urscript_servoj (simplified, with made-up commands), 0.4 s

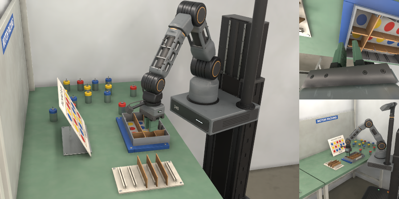R joints -19 26 114 -1 40 15, 451 136 96, 0 -1 -100, 8 -100 1, 18. Torso joints 487. Base. Camera 1177 1202 770, -51 -76 -40, -84 54 3
servoj([-0.3387, 0.4500, 1.9862, -0.0125, 0.7065, 0.2649])
rq_move(207)
set_torso([0.487])
set_base([0.000, 0.000, 0.0000])

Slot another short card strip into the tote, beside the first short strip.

servoj([-0.4164, 0.5270, 1.8521, -0.0026, 0.7612, 0.0378])
set_base([0.000, 0.000, -0.0003])
